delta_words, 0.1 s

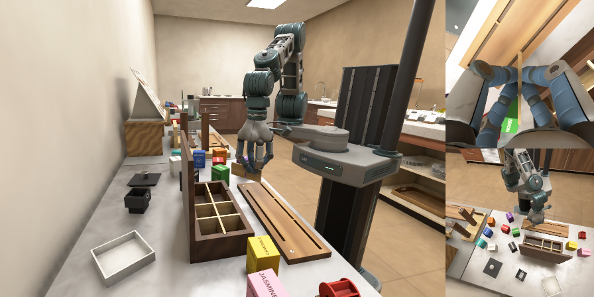R 105 254 645, 0 100 0, -99 0 -14, 7, tips 0 -13 156, 13 0 157, 0 13 157, -13 0 156. Camera 376, 1 28 96, 100 -2 0

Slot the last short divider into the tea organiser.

R left 22 up 4 near 9 ccw 10 close 7t500511494i483500490m500483490r515500491
